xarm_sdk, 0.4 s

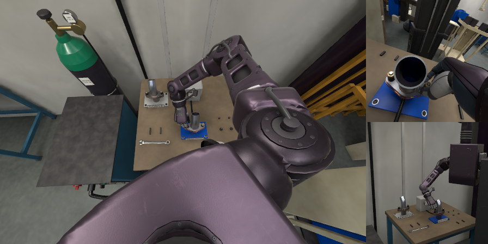R 320 -202 97, -23 -26 -94, -75 66 0, 6, tips 13 27 104, 13 53 105, 5 37 63, -8 34 56, -18 33 50. Base. Head -32 66. Camera 102 -33 734, 35 -22 -91, -53 -85 0
arm.set_servo_cartesian([319.6, -201.9, 97.2, 179.9, -20.4, -131.1])
arm.set_gripper_position(58)
arm.move_thumb(13.0, 26.7, 104.4)
arm.move_index(12.9, 52.9, 105.4)
arm.move_middle(5.5, 36.9, 62.5)
arm.move_ring(-8.1, 33.9, 55.6)
arm.move_little(-18.2, 32.7, 50.2)
base.move(0.0, 0.0, 0.0)
head.move(-32.1, 65.9)

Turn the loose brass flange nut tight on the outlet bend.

arm.set_servo_cartesian([320.5, -176.5, 97.4, 179.9, -20.4, -131.0])
arm.set_gripper_position(47)
arm.move_thumb(13.5, 27.2, 103.9)
arm.move_index(12.5, 51.6, 105.5)
arm.move_middle(5.5, 36.8, 62.6)
arm.move_ring(-8.1, 33.9, 55.7)
arm.move_little(-18.1, 32.7, 50.3)
head.move(-32.0, 65.9)
